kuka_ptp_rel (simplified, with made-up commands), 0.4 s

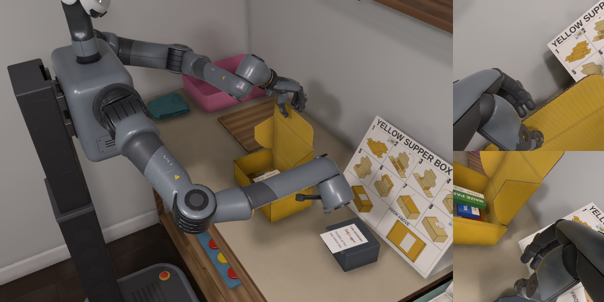R joints 8 67 -8 86 106 -60 -59, 546 -440 153, 11 13 -99, 64 75 17, 25, tips 17 26 124, 25 68 125, 6 68 125, -14 68 121. L joints 71 9 -65 85 24 -91 81, 598 -162 309, 14 1 -99, -99 -1 -14, 31, tips 17 -23 123, 26 -71 124, 6 -70 125, -15 -71 121. Torso joints 750. Base. Camera -108 -1217 1123, 32 73 -61, 89 -45 -6

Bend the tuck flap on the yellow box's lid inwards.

R: GRIP(25.3)
L: PTP_REL {A1 -0.39, A2 -0.16, A3 -0.45, A4 -0.37, A5 -0.36, A6 0.53, A7 0.25}
L: GRIP(29.2)
L: SET_thumb({thumb_x -0.1, thumb_y -1.2, thumb_z -0.3})
L: SET_index({index_x 0.1, index_y 2.0, index_z 0.0})
L: SET_middle({middle_x 0.0, middle_y 2.5, middle_z 0.0})
L: SET_ring({ring_x 0.2, ring_y 1.9, ring_z 0.0})
